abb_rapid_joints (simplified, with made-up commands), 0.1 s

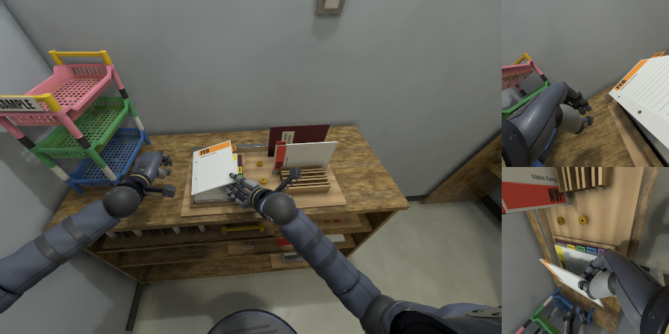R joints 8 13 -34 118 6 -62 172, 530 -12 113, 75 66 2, 21 -22 -95, 0, tips 15 39 124, 19 54 125, 4 53 125, -12 50 120, -28 50 109. L joints 31 50 -52 110 -8 -42 75, 609 202 106, 55 -15 -82, -83 5 -56, 8, tips 15 -35 124, 21 -58 126, 4 -58 125, -12 -59 122, -28 -61 109. Torso joints 703. Base. Head -8 48. Camera 128 -11 612, 66 -9 -75, -13 -99 0
T_ROB_R: MoveAbsJ [8.2,13.3,-34.1,118.0,5.6,-61.6,171.6], v10, fine, tool0;
T_ROB_R: g_MoveTo 0.0;
T_ROB_R: Set_thumb [15.1,39.1,123.8];
T_ROB_R: Set_index [19.0,54.2,124.9];
T_ROB_R: Set_middle [4.0,52.5,124.6];
T_ROB_R: Set_ring [-11.8,50.2,120.1];
T_ROB_R: Set_little [-28.1,50.0,109.5];
T_ROB_L: MoveAbsJ [31.4,50.4,-52.5,110.1,-7.5,-42.3,74.6], v10, fine, tool0;
T_ROB_L: g_MoveTo 8.1;
T_ROB_L: Set_thumb [14.9,-35.0,124.3];
T_ROB_L: Set_index [20.7,-58.0,125.8];
T_ROB_L: Set_middle [4.1,-58.2,124.8];
T_ROB_L: Set_ring [-12.5,-59.4,121.8];
T_ROB_L: Set_little [-27.8,-60.8,109.4];
Set_torso [703.1];
Set_base [0.0,0.0,0.0];
Set_head [-7.6,48.4];

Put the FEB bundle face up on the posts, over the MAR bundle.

T_ROB_R: MoveAbsJ [5.3,10.0,-32.9,117.0,0.6,-59.9,171.0], v150, fine, tool0;
T_ROB_R: g_MoveTo 0.1;
T_ROB_R: Set_thumb [18.2,70.2,107.8];
T_ROB_R: Set_index [19.3,36.9,116.7];
T_ROB_R: Set_middle [4.8,44.7,121.1];
T_ROB_R: Set_ring [-11.7,49.1,119.6];
T_ROB_R: Set_little [-28.0,50.0,109.5];
T_ROB_L: MoveAbsJ [31.4,50.4,-52.5,110.2,-7.5,-42.3,74.5], v10, fine, tool0;
T_ROB_L: Set_thumb [14.8,-35.4,124.2];
T_ROB_L: Set_index [21.0,-57.1,125.0];
T_ROB_L: Set_middle [4.1,-58.1,125.2];
T_ROB_L: Set_ring [-12.5,-60.0,121.7];
T_ROB_L: Set_little [-27.7,-60.7,109.4];
Set_base [-0.1,0.0,0.0];
Set_head [-7.6,48.3];
